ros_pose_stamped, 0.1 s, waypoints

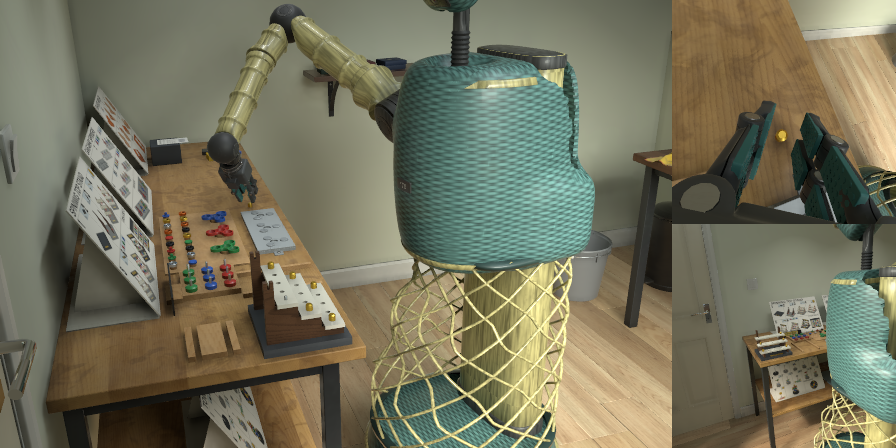R 419 -562 51, -41 -49 -77, -76 65 0, 29. Base. Camera 1031 1365 711, -40 -84 -36, -90 44 -3
pose: {position: {x: 0.4185, y: -0.5616, z: 0.0512}, orientation: {x: 0.396, y: -0.854, z: 0.142, w: 0.305}}
gripper: {position: 0.0291}
base: {forward: 0.0000, left: 0.0000, turn_left: 0.000}

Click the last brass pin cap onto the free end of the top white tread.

pose: {position: {x: 0.4151, y: -0.5663, z: 0.0455}, orientation: {x: 0.395, y: -0.853, z: 0.147, w: 0.308}}
base: {forward: 0.0000, left: 0.0000, turn_left: -0.001}
